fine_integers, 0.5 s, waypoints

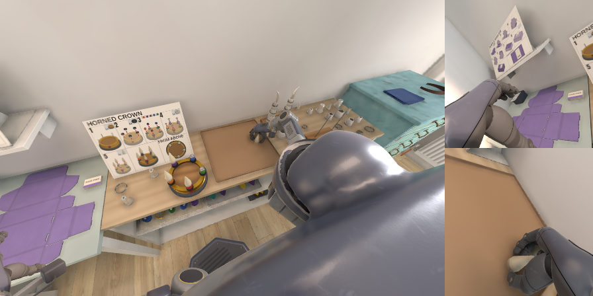R 444 -571 24, 0 0 -100, 95 31 0, 33, tips 15 22 124, 24 71 125, 6 70 125, -10 40 66, -21 38 59. L 400 328 264, 54 17 -83, -79 -24 -56, 96, tips 15 12 123, 21 -106 124, 4 -106 125, -13 -107 122, -28 -104 102. Base. Head -37 52. Camera 93 -47 697, 50 -37 -79, -60 -80 0
44438,-57147,2352,-18505,-25367,-55,3331,1516,2237,12400,2362,7094,12494,592,7041,12519,-971,4022,6588,-2129,3846,5916,40031,32832,26374,-21033,15561,-4780,9600,1505,1200,12308,2110,-10568,12423,401,-10621,12529,-1254,-10690,12154,-2815,-10437,10222,0,0,0,-6417,9007

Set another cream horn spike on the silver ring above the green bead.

44439,-57153,2016,-18508,-25375,-46,2042,1527,2786,12405,2362,6499,12495,590,6089,12524,-973,4025,6584,-2075,3866,5853,40012,32841,26382,-21039,15561,-4782,9600,1505,1200,12308,2110,-10567,12423,401,-10621,12530,-1254,-10690,12154,-2815,-10437,10222,4,0,-1,-6412,9006
